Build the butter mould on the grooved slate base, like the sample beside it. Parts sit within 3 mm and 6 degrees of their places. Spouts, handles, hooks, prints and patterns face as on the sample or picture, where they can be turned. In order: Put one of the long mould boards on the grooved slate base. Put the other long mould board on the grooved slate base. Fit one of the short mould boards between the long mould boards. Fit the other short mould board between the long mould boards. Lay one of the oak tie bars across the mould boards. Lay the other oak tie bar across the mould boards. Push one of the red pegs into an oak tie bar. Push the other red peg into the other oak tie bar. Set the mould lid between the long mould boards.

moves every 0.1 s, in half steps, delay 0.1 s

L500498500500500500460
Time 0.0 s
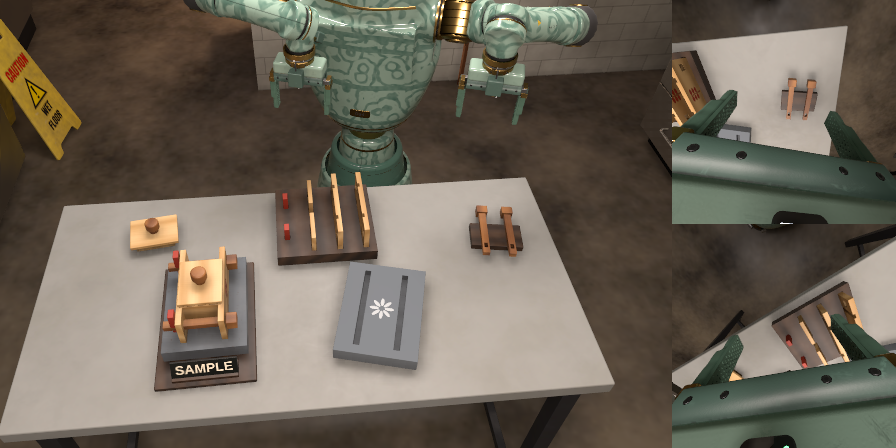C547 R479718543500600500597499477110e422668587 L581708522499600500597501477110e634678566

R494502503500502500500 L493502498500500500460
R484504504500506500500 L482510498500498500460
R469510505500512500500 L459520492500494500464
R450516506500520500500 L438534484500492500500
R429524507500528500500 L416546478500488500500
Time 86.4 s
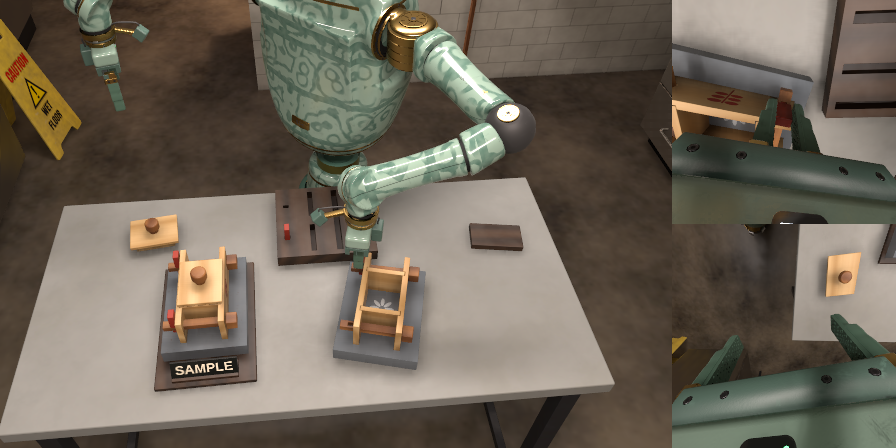C547 R378702536500600500532500405110e373648607 L511754458500600500517500599019e578677472

L501504501501500501515
L501502501
hold
hold
hold
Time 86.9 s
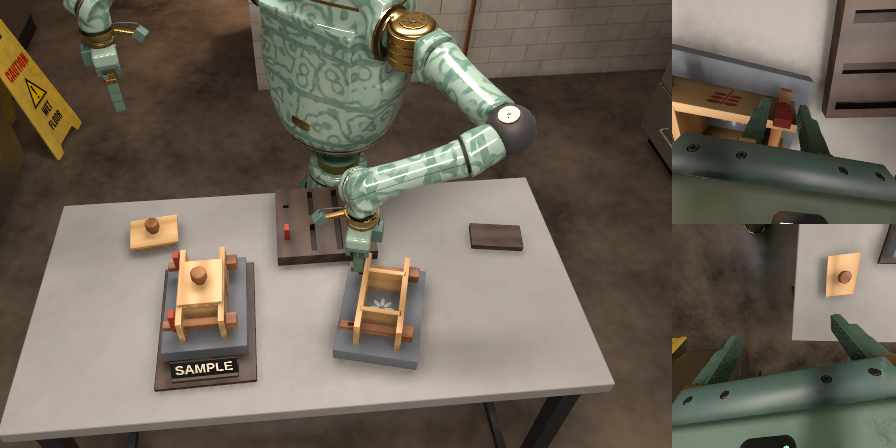C547 R378702535500600500532500405110e373648607 L511755458500600500517500599034e578677472

hold
hold
L500486500
L500472500e504486502
L496456504
L488446508500498500508
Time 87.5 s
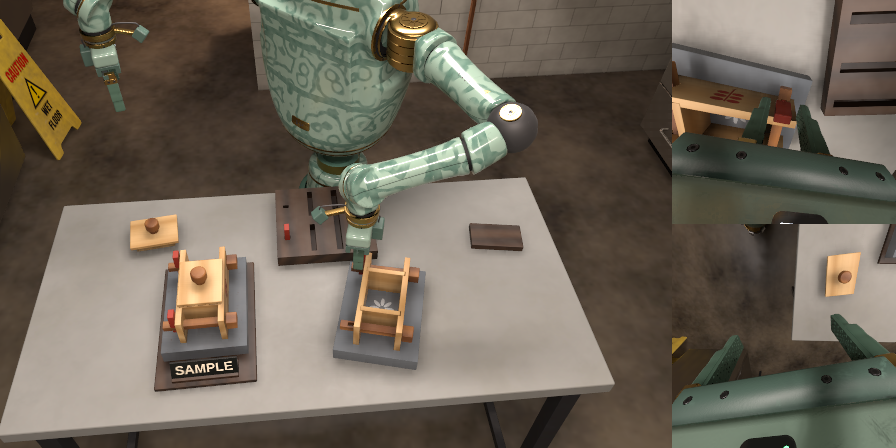C547 R378702535500600500532500405110e373648607 L511752458500600500517500599034e579675473

L468462522500494500500
L447486537501490499500
L428504549501488499500
L417512557501486501500
L414514560501484501500e410510469
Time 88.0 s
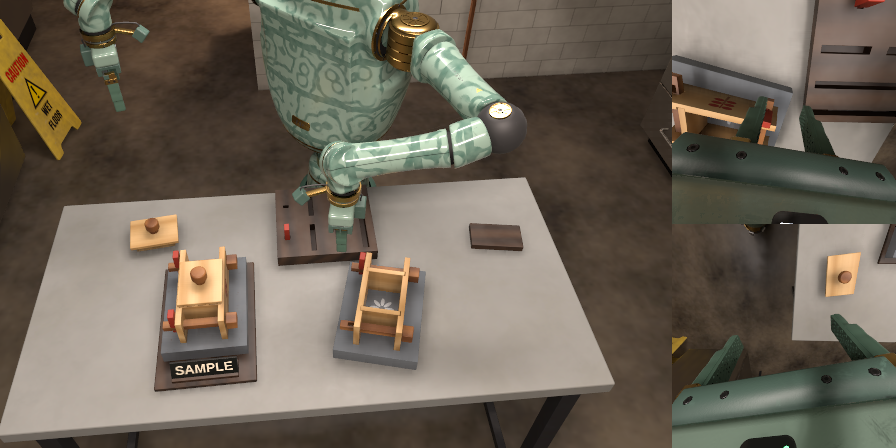C547 R378702535500600500532500405110e373648607 L500745466500600501510499599042e570674468

L414514563501484501500e403510474
L415516562501486501500
L416516560500486500500
L431518549500488500500
L450522537500490503500
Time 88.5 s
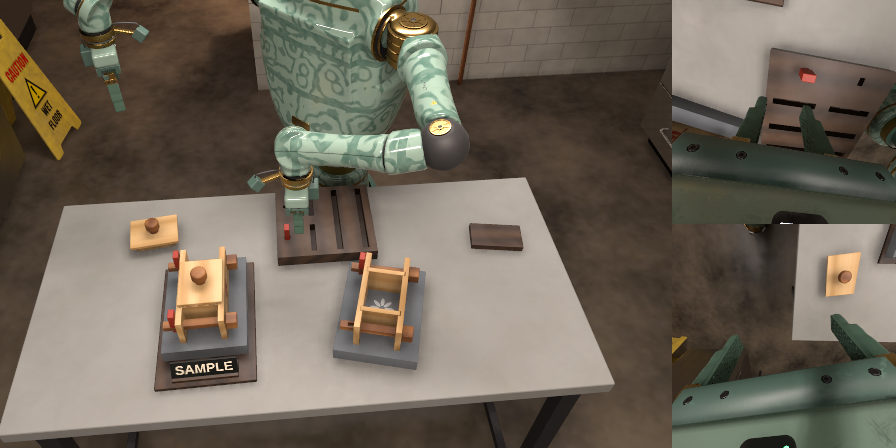C547 R378702535500600500532500405110e373648607 L476749483501600501496499600042e544678462

L473526521
L490526507
L499516501
hold
hold
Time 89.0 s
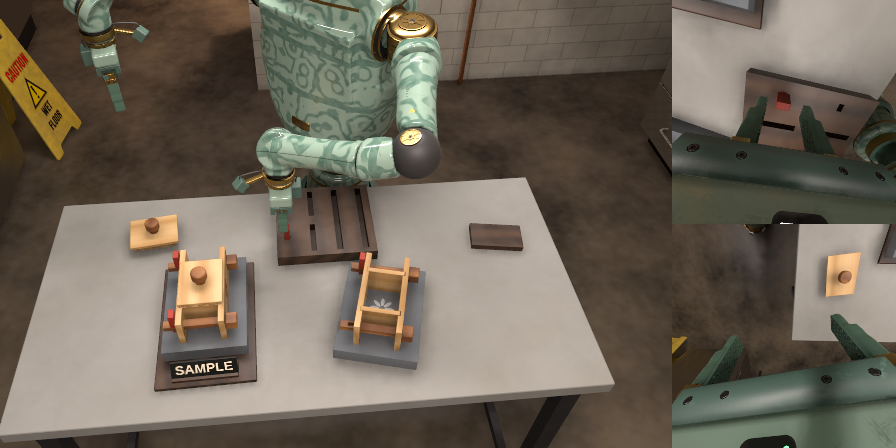C547 R378702535500600500532500405110e373648607 L469755488500600501491499600042e535682462

L501508501
L501518501
L503530500499500499500
L501538501497500500500
L501532501
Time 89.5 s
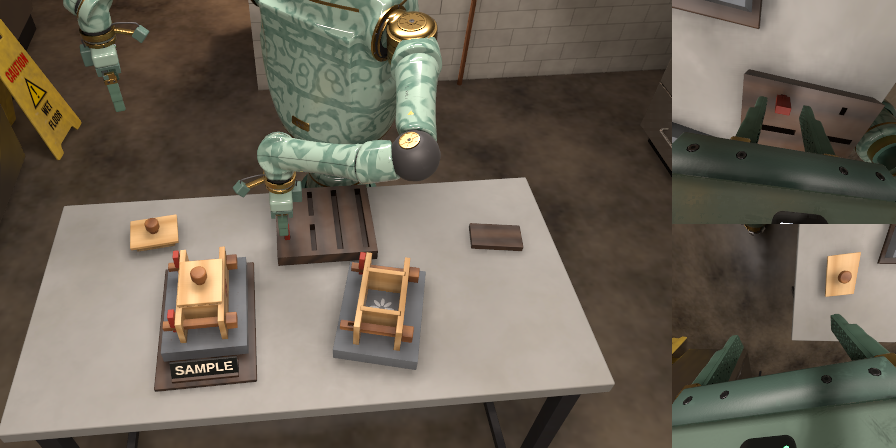C547 R378702535500600500532500405110e373648607 L469759488500600501491499600042e534685463

L501522501
L501512501
hold
hold
L500498500500500500460
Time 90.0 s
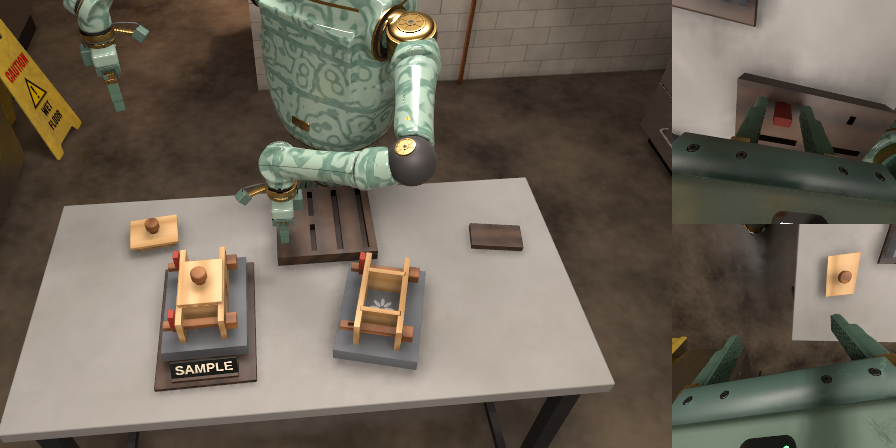C547 R378702535500600500532500405110e373648607 L469765488500600500491500600042e534688463

L500498500500500500460
L500498500500500500460
L500498500500500500481
hold
L501500501
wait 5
L500486500
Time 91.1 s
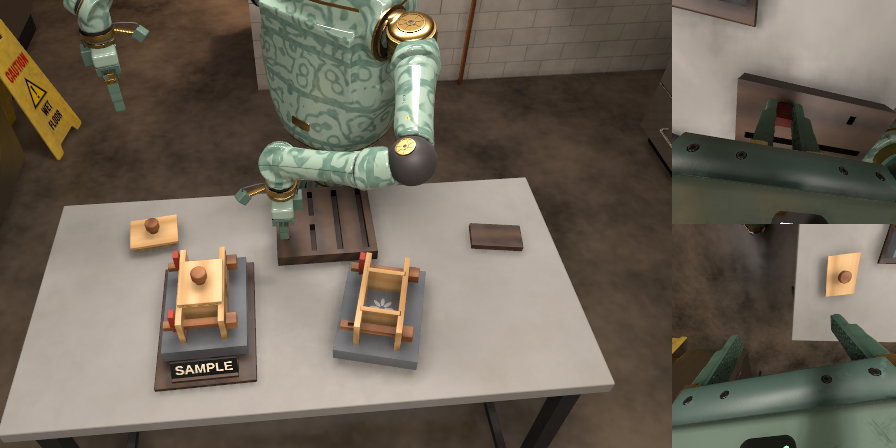C547 R378702535500600500532500405110e373648607 L469765488500600500491500600019e534688463

L501470499
L503450497
L506436489500502500500
L519446465500504500500
L533466439500506500500
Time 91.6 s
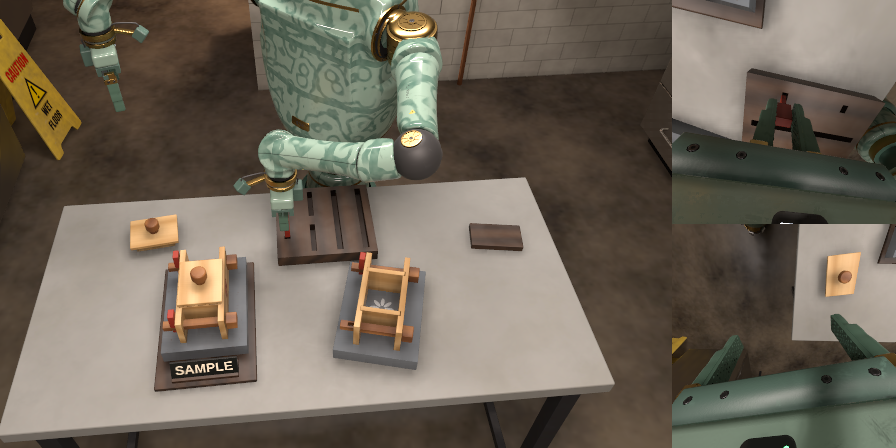C547 R377702535500600500532500405110e373648607 L470755487499600500492500600019e536682462

L547476413501510499500
L556480397500512497500
L561482390499512499500
L562482388499512499500
L562482388499512499500
